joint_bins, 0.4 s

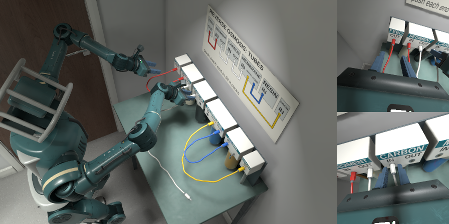R joints 110 0 -121 68 -115 52 86, 681 25 212, 80 1 -60, 1 -100 -1, 27. L joints 120 51 -117 113 -129 57 78, 587 222 260, 83 0 -56, 0 -100 0, 45. Torso joints 399. Base. Camera 187 -731 1339, 26 52 -82, 90 -44 0

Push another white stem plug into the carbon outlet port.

142 137 131 153 127 138 137 63 127 125 129 128 128 130 130 103 128 128 128 128
